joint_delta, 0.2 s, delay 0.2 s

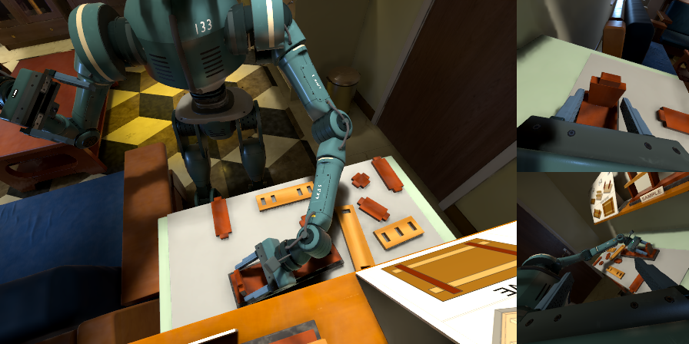R joints 10 37 35 137 -62 88 5, 303 -209 406, 30 93 -22, 84 -36 -41, 110. L joints 49 28 -56 59 -71 53 -75, 595 88 71, 23 -81 -54, -96 -27 0, 66. Torso joints 442. Base. Camera 710 155 705, -57 -1 -82, 8 99 -7

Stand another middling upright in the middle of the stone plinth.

L535551455570466505587500
